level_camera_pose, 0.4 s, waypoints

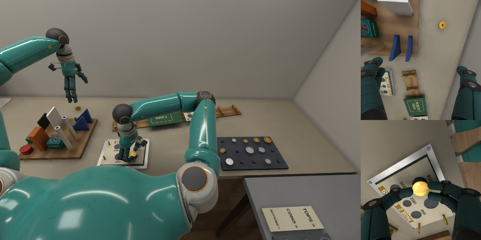R -175 615 419, 0 100 -1, -37 -1 -93, 26, tips 0 -23 130, 12 20 131, -12 20 130. L -459 463 671, 0 100 0, -6 0 100, 126, tips 0 83 140, 12 -82 142, -12 -82 142. Base. Camera 651, 4 68 73, 100 -6 0
R456654355500600499463499407026t500500500i500500500m500500500 L385616418500600500494500600126t500500500i500500500m500500500 B500500500

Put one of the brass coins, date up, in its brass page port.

R457656355499600500463499407011t500505497i500496498m500497498
